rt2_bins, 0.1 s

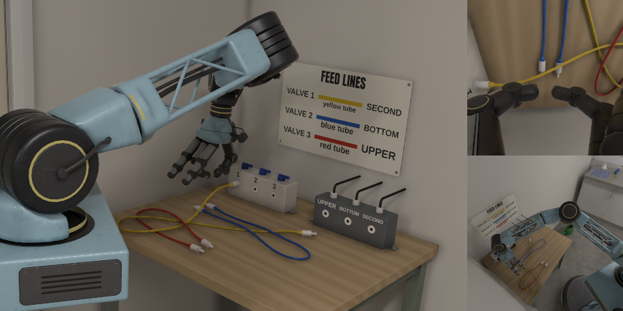R 555 641 97, -8 1 -100, -90 -42 7, 18, tips 0 -21 157, 30 123 158, 0 20 160, -30 123 158. Base. Camera 12 -928 629, 35 90 -27, 94 -34 6

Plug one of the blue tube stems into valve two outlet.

0 132 120 117 126 127 129 226 128 128 128 128 128 128 128 128 128 128 128 128 128 128 128
